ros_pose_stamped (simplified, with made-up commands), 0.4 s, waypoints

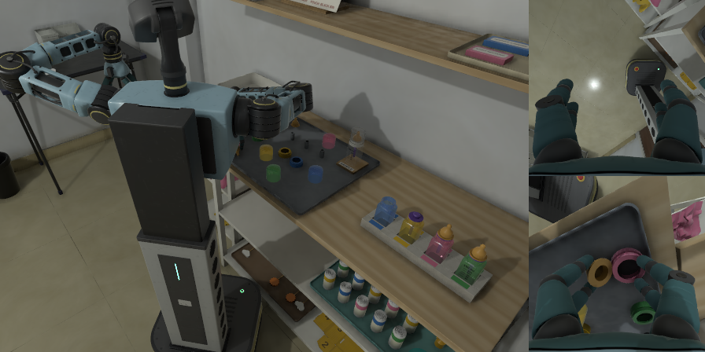R 450 -44 37, 2 1 -100, 89 46 2, 55, tips 20 -38 131, 19 34 130, -19 33 130, -19 -35 130. L 325 342 290, 0 0 -100, 0 -100 0, 112, tips 19 66 131, 19 -66 131, -19 -66 131, -19 66 131. Base. Camera -808 -388 893, 77 13 -62, 17 -99 0
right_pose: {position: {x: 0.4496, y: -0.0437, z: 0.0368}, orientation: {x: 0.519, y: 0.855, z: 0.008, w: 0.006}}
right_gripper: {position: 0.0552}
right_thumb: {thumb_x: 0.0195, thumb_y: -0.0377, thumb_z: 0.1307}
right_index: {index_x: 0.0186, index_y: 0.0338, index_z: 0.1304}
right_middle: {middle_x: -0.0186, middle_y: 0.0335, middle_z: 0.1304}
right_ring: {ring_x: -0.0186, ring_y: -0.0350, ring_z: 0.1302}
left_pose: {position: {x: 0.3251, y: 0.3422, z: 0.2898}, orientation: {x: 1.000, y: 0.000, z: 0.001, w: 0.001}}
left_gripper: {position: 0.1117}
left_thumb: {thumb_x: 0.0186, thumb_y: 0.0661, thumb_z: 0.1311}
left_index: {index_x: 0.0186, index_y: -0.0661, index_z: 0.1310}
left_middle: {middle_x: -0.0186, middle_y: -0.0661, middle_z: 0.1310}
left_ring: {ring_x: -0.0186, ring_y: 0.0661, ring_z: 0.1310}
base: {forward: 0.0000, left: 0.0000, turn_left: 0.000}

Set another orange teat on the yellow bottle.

right_pose: {position: {x: 0.4529, y: -0.0428, z: 0.0348}, orientation: {x: 0.518, y: 0.855, z: 0.006, w: 0.005}}
right_gripper: {position: 0.0482}
right_thumb: {thumb_x: 0.0183, thumb_y: -0.0380, thumb_z: 0.1310}
right_index: {index_x: 0.0186, index_y: 0.0258, index_z: 0.1308}
right_middle: {middle_x: -0.0186, middle_y: 0.0261, middle_z: 0.1310}
right_ring: {ring_x: -0.0186, ring_y: -0.0318, ring_z: 0.1311}
left_pose: {position: {x: 0.3297, y: 0.3427, z: 0.2886}, orientation: {x: 1.000, y: 0.000, z: -0.002, w: 0.001}}
base: {forward: -0.0001, left: -0.0001, turn_left: 0.000}
